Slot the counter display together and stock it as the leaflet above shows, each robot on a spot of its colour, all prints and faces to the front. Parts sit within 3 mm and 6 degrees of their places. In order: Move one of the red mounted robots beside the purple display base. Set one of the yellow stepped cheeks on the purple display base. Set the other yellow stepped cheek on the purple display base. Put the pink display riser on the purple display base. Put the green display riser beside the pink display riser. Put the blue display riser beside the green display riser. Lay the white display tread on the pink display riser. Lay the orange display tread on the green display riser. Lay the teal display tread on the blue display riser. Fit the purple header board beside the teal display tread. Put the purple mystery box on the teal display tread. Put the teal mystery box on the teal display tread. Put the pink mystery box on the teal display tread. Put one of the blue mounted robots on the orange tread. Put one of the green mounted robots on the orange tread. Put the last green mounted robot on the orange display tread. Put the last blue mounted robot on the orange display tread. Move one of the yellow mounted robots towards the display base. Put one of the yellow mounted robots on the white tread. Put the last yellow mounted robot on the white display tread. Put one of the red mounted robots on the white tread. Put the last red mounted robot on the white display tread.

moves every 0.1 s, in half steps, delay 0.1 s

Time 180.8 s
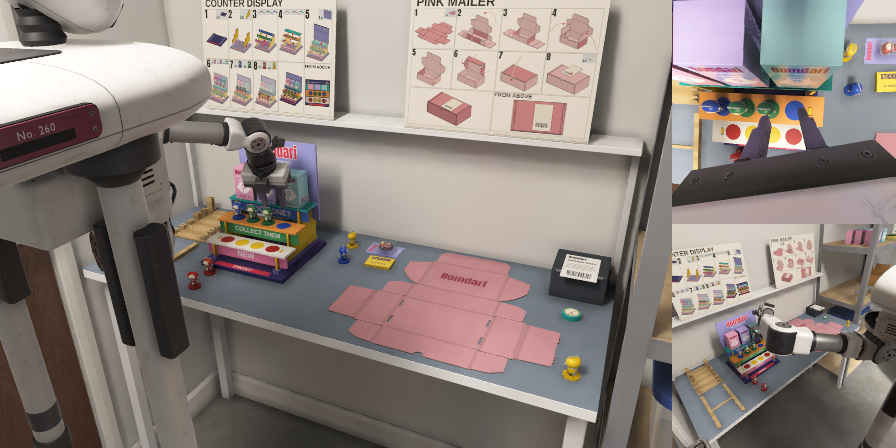C524 R462640591502591542600499498038e382569527

R576526482502420499500
R571542492500420500500
R570550501499422498500
R570554502501422497500
R571554504502422499500
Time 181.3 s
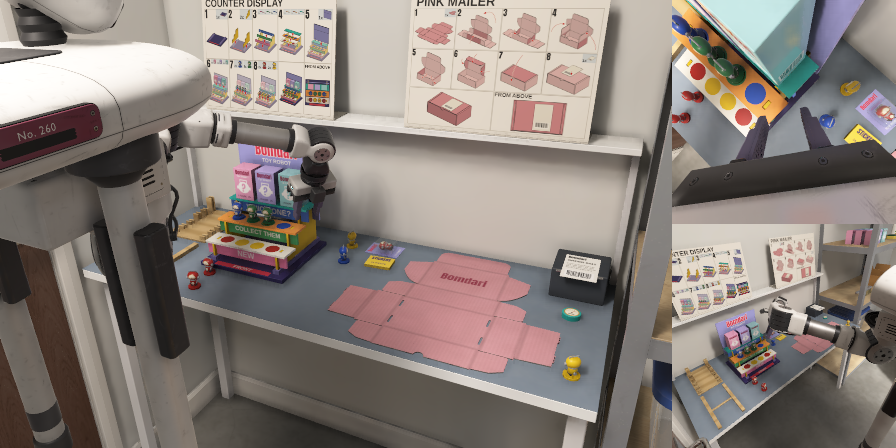C524 R482651589474591532576499565045e416577537

R569554505500422500500
R567552506500426500500
R559546506502436499500
R550538505502448499500
R539530504502458499500
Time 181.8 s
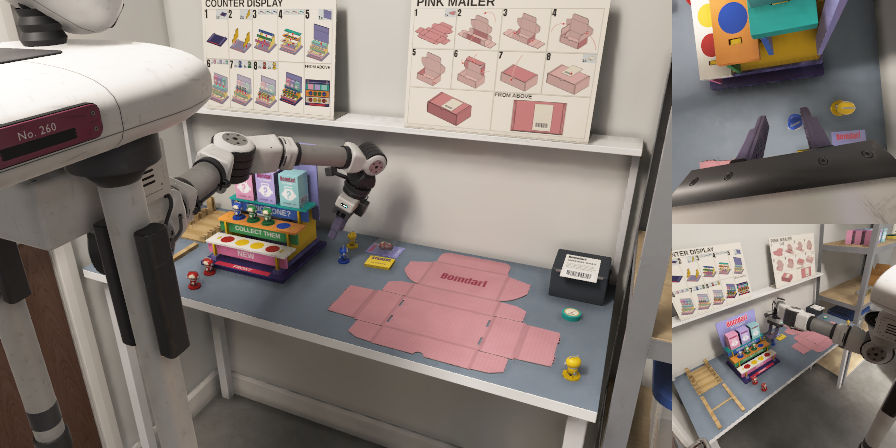C524 R497663590461591511528500596045e450594532

R527522504502470499500
R517518507502480499500
R510512505500486500500e588542440
R506506500500492500500e563528454
R502500499e524510482
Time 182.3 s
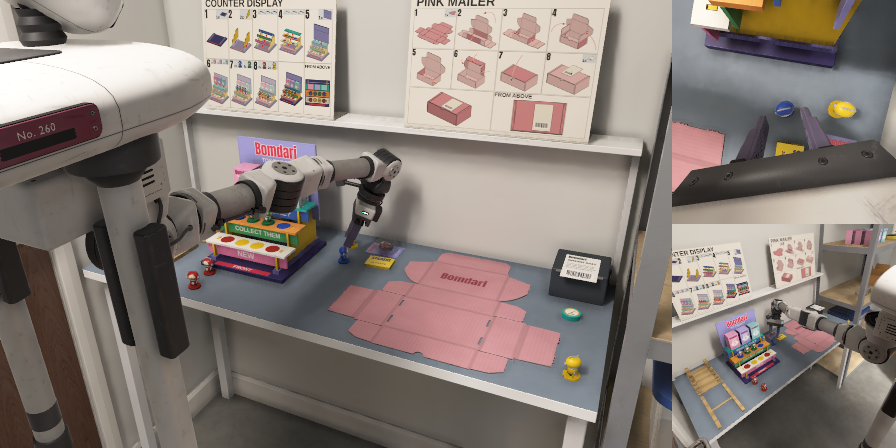C524 R504668590460591502505501600045e472605519

hold
hold
hold
hold
hold
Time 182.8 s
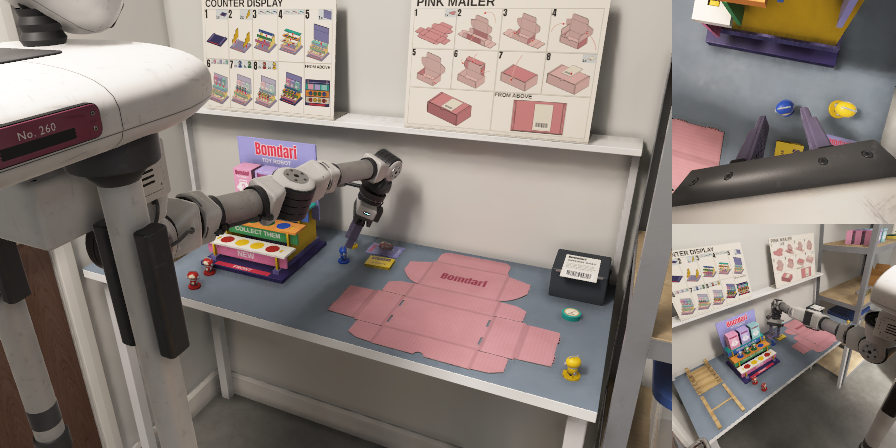C524 R503668590460591502505500600045e472605519

R494512502e485500511
R489526504500498500500e476502516
R484536503e467506521
R484536503e470508518
R487528500e477506512
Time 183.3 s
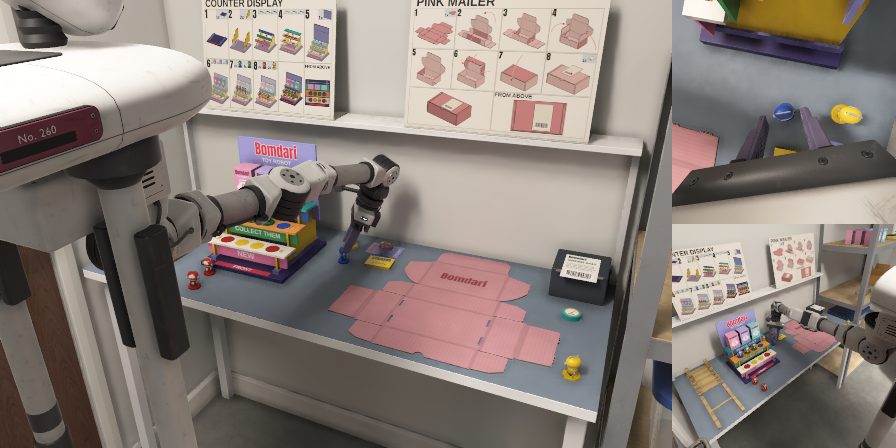C524 R501675591459591502504500600045e466606523

R492520501e485504505
R496510499e490502503
hold
hold
R498502501500500500485
